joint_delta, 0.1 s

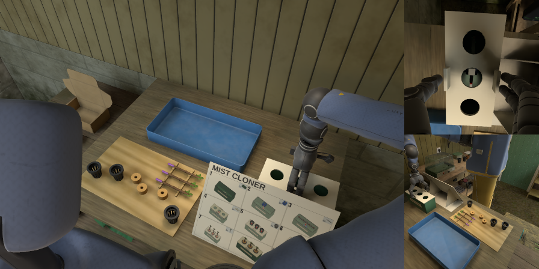R joints 120 60 -133 118 -72 4 -22, 633 -451 156, -1 -5 -100, -97 26 -1, 127, tips 0 -76 177, 15 74 179, -15 73 179. Torso joints 792. Base. Camera -39 -230 1068, 67 13 -74, 18 -98 -1

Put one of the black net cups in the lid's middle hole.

R502501501500498502500501t500499500i500501500m500501500
